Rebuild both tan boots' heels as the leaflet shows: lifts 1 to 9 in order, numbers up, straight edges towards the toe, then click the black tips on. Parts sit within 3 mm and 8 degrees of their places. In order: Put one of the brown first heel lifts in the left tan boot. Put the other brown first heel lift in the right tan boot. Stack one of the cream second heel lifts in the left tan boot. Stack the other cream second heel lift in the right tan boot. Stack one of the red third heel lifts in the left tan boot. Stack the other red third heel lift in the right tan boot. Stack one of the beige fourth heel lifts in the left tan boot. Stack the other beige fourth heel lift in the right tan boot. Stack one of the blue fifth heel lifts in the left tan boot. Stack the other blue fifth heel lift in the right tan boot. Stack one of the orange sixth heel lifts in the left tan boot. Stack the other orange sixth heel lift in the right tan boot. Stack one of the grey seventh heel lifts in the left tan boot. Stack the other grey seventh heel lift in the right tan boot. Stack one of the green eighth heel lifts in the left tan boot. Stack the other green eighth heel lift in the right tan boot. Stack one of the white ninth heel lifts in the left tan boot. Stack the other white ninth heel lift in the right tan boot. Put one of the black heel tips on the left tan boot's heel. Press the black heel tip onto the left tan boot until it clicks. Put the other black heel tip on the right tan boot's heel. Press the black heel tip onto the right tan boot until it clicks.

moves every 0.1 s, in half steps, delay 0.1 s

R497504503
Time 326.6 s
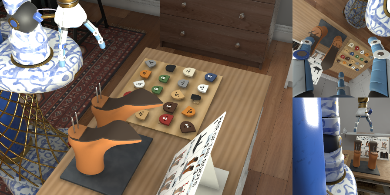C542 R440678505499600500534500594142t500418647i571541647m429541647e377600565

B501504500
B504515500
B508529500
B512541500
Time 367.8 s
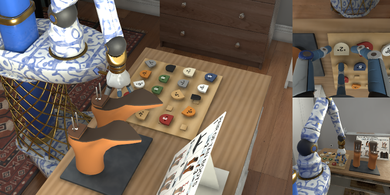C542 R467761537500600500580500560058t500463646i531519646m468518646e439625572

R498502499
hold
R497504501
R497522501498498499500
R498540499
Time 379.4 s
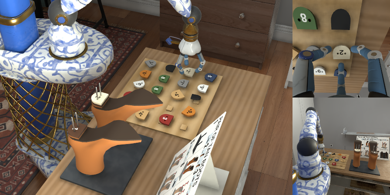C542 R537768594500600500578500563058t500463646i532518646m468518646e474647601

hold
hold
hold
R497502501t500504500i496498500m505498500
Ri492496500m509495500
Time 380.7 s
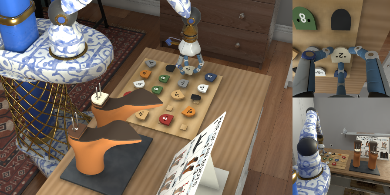C542 R536766593500600500578500563044t500469646i526514646m474514646e472644601

R489382488t500514495i482491492
R486376480m519490492
R481372470
R476376460
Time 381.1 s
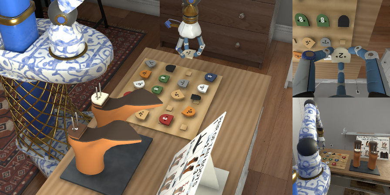C542 R535738590501600500578500563044t500470646i526514646m474514646e457630599

R470382447499502502500
R465390437
R458400426
R453410416
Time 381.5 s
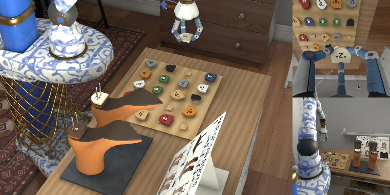C542 R530716580500600500578500562044t500470646i526514646m474514646e447625596

R445422404
R440434400500502500500
R436448397
R431460395
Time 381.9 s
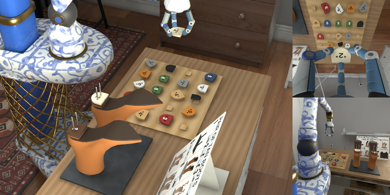C542 R517697558501600500579499562044t500470646i525514646m474514646e435620590

R427470394
R423478393499502502500
R421486394
R419494393
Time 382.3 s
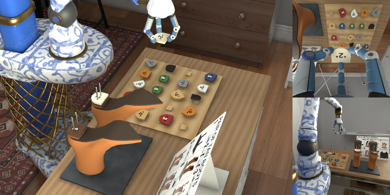C542 R504691537501600501579499561044t500470646i525514646m474514646e431619587

R416500394e534518457
R415506398497502501500e536522453
R414512402e534524446
R409518402
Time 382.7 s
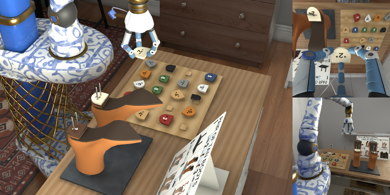C542 R487690515500600501579499561044t500470646i525514646m474514646e430620581

R408522404
R408526406
R407530408
R406534410i481492492
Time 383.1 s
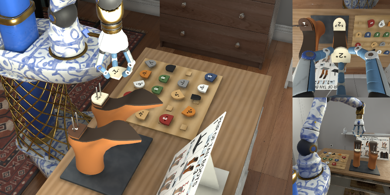C542 R465695491500600501580500561044t500470646i525514646m474514646e430624568

R406538416
R410542424
R423540437
R441534452
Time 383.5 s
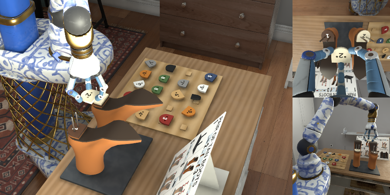C542 R446703474500600501580499561044t500470646i525515646m474514646e428630555

R459524471
R474518483
R486510493
R492506497
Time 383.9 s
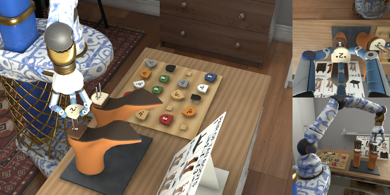C542 R438708468500600500580500561044t500470646i525515646m474514646e427633551

R494504500
hold
hold
hold
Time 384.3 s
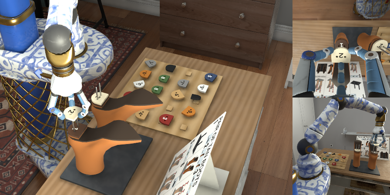C542 R438709467500600500580500561044t500470646i525515646m474514646e427633550

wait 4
R499504504498498499500
R499506504498496499500i482491492m520491492
R499506502
R498510499500498500500
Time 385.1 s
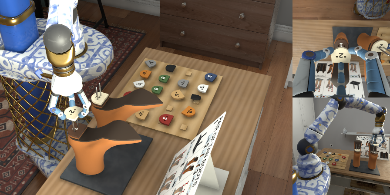C542 R438709468500600499579500562044t500470646i525515646m474515646e427632551

R497510501
R497508503
R497506501
R497504501
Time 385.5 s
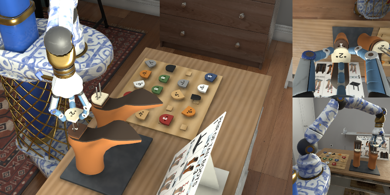C542 R438711468500600499578500562043t500470646i525515646m475515646e427632551

hold
hold
R497526501
R497552501
R498564499
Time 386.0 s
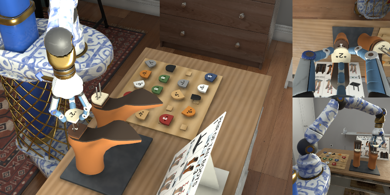C542 R438714468500600499578500562043t500470646i525515646m475515646e427633550

R497558501
R497542501e529528478
R496522501
hold
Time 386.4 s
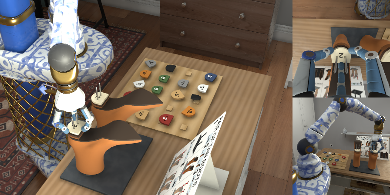C542 R438725467500600499578500562044t500470646i525515646m475515646e429635548

hold
R497502501
hold
Rt500510497i485493495m515492495
Rt500504499i495498499m505497499
R497500501t500499500i501500500m499500500
Rt500499500i501501500m499501500
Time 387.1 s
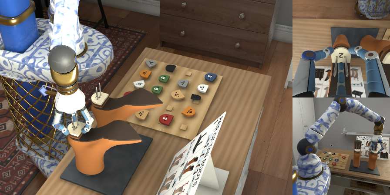C542 R438725467500600499578500562045t500469646i526515646m474515647e429635548

Rt500498500i501501500m499501500
Rt500498500i501501500m499501500
R497498501t500497500i502501500m498501500
R497480501t500499500
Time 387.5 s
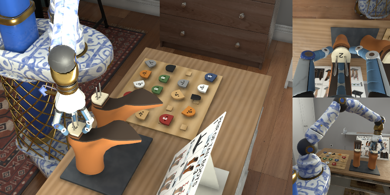C542 R438725467500600499578500562050t500467646i528516646m472516647e429635548

R497456503t500499500i502501500m498501500
R497432503t500499500i502501500m498501500
R502418507
R526422524
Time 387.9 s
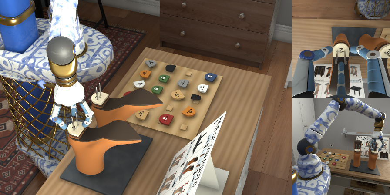C542 R438714468500600499578501562054t500465646i530517646m470518647e427632551

R551430543t500499500
R574442562
R587456573503502499500
R595472580
